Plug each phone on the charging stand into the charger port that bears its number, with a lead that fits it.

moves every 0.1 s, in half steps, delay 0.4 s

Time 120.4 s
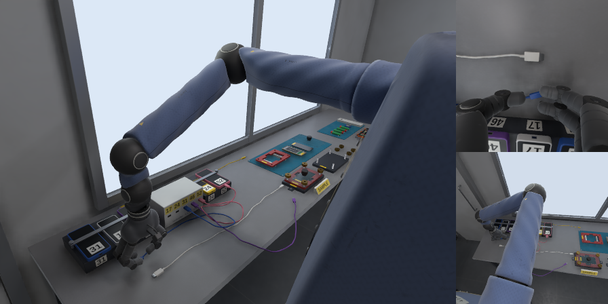C526 R443676417495599511433505426022t500477659i515522660m485521660e507542481

R525504477
R519488481
R510472489
R505464493
R501466496e499472497
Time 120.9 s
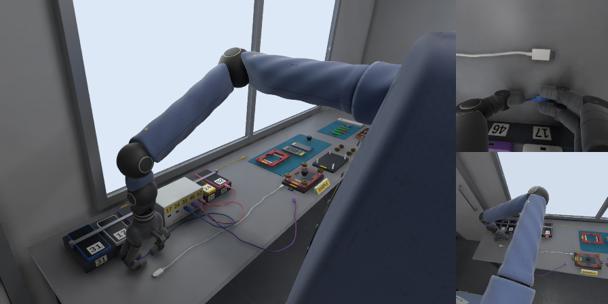C526 R446680417494599512433504426021t500477659i515521660m485521660e508545482

R501478498e499480497
hold
R501496498
hold
hold
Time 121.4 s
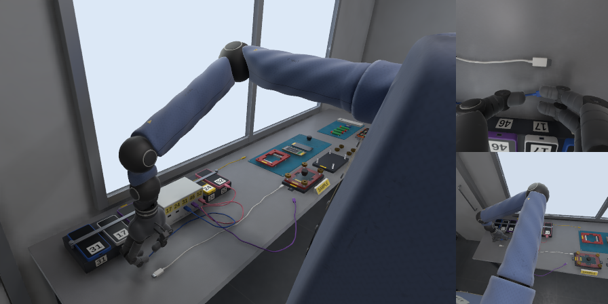C526 R447673416494599512433505426022t500477659i515522660m485521660e509539482

hold
Rt500501500i500499500m500499500
R499490497500494500500t500502499
R499482497501486498500t500503498i500498499m500498499
R499472497501478498500t500501500i500499500m500499500
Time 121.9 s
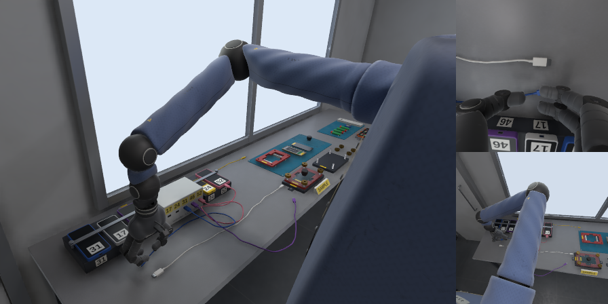C526 R447673416494599512433505426022t500477659i515522660m485521660e509539482

R499464497500472500500t500501500i500499500m500499500
R499464497498468499500t500503499i500497499m500497499
R499468497499466497500t500500501i500499500m500499500
R499474497501464498500t500501500e509474505
R499484497501464498500t500499501i500500501e509476505
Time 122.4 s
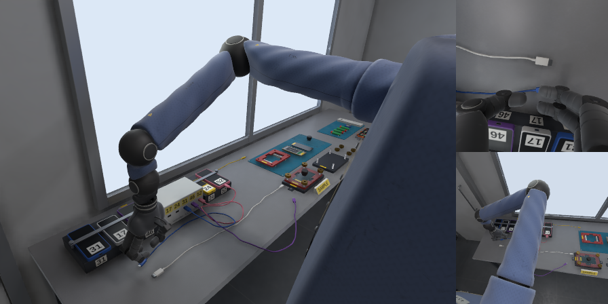C526 R447667416493599511446505416018t500479658i515520660m485520660e510534483

R499492497500464500500m500500501
R497494497500466500500
R498496499501466498500
R498498499501464498500
R499498497501464498500
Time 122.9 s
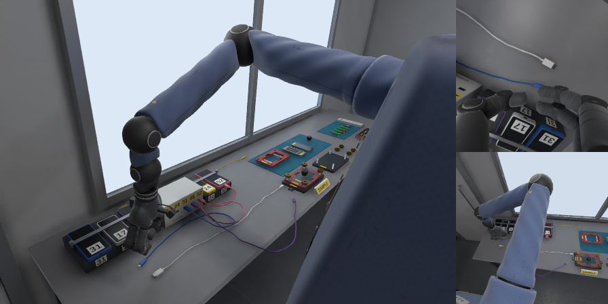C526 R447662416491599507477505403016t500480658i515519660m485519660e513527485

R499498497501466498500
R499498497498466499500e507494505
R499498497498464499500
R498498499501464498500
R499498497503464499500
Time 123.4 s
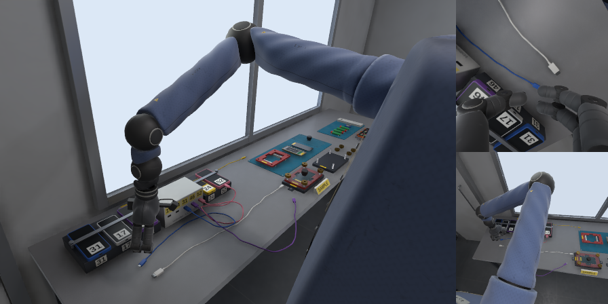C526 R446662416490599504511505401016t500480658i515519660m485519660e514526485

R499498497502466501500
R499498497500466500500e504490501
R499498497501464498500
R497496497501464498500
R497498497501466498500
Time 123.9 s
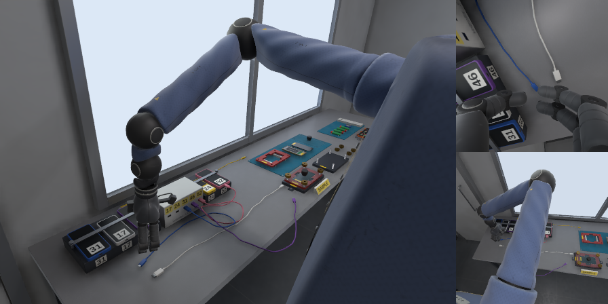C526 R445662416490600501544505411016t500480658i515519660m485519660e515523485

R498498499502466501500
R498498499502464501500
R499500497501466498500
R497506497501466498500e493492491
R497514497502466501500
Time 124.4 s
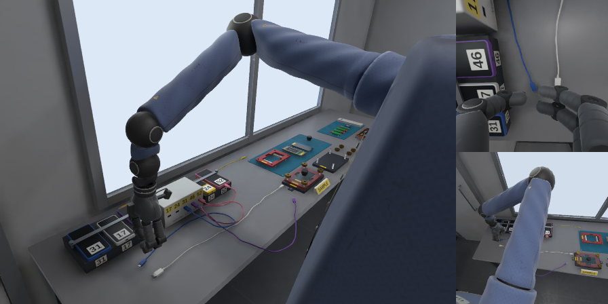C526 R445662416492600498572505431016t500480658i515519660m485519660e514520484

R499520497502468501500
R499524496500470500500
R499528497501474498500
R499530497502480501500
R499530497502488501500
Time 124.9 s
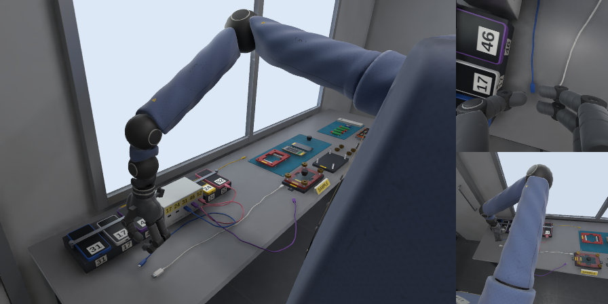C526 R444665416493600497591505458016t500480658i515519660m485519660e512518482

R501528498
R501516498
hold
hold
hold
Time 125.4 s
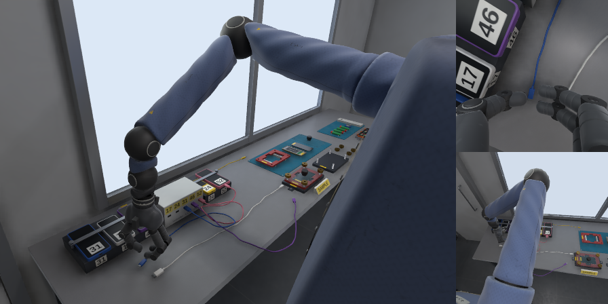C526 R444674416494600497596504473016t500480658i515519660m485519660e509523481

R501502498499504502500
R501506498501510503500
R500508500501514503500
R500508500501514503500
R500510500501514503500
R501512498501512503500e499510502
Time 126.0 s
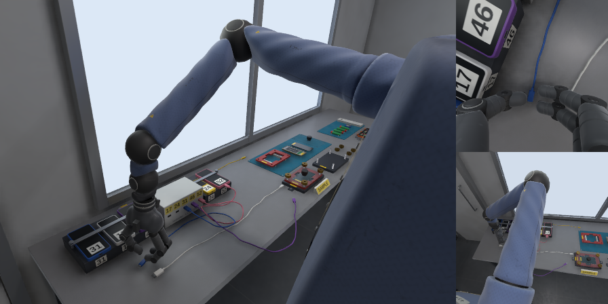C526 R444675416493600497595506470016t500480658i515519660m485519660e510525481

R501514498501506503500
R501516498
hold
hold
hold
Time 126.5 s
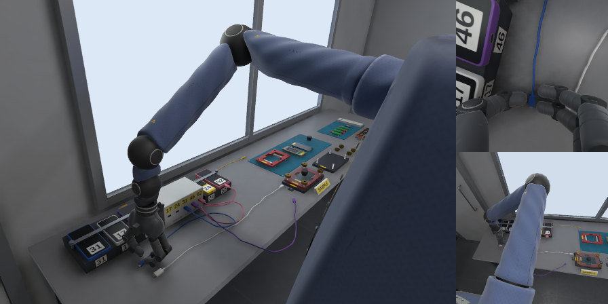C526 R444679416491600499591508460016t500480658i515519660m485519660e509528482

hold
R499500497
R497502497
Ri500501501
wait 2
Rt500505500i500496501m500495500
hold
